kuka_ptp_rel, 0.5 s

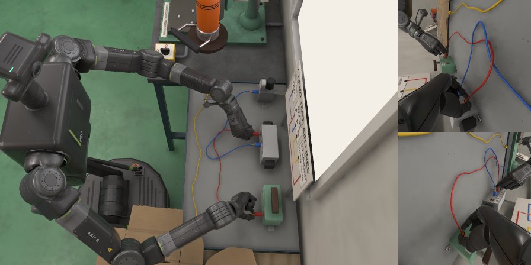R joints 47 36 -45 77 59 -54 -86, 626 -249 46, 67 -27 -69, 3 94 -34, 4, tips 15 33 124, 16 60 125, 6 43 74, -10 40 66, -22 39 59. L joints 52 19 -50 63 71 -46 -94, 652 69 44, 69 -2 -72, 12 99 9, 1, tips 15 -35 124, 16 -57 126, 6 -43 74, -10 -40 66, -22 -39 60. Torso joints 359. Base. Camera 444 -536 1326, 0 44 -90, 100 -4 -1

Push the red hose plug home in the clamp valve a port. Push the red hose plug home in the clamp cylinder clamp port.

R: PTP_REL {A1 1.06, A2 -1.05, A3 -0.04, A4 -2.45, A5 0.64, A6 0.07, A7 -1.49}
R: GRIP(0.0)
R: SET_thumb({thumb_x -0.8, thumb_y 3.9, thumb_z 1.0})
R: SET_index({index_x -0.4, index_y -1.2, index_z 0.4})
L: PTP_REL {A1 1.08, A2 -1.20, A3 0.27, A4 -2.80, A5 1.00, A6 -0.16, A7 -1.81}
L: SET_thumb({thumb_x 2.7, thumb_y -19.5, thumb_z -7.3})
L: SET_index({index_x 4.1, index_y 19.2, index_z -8.5})
L: SET_middle({middle_x 0.1, middle_y 0.3, middle_z -2.5})
L: SET_ring({ring_x 0.0, ring_y -0.1, ring_z -3.0})
L: SET_little({little_x 0.7, little_y -1.0, little_z -2.1})
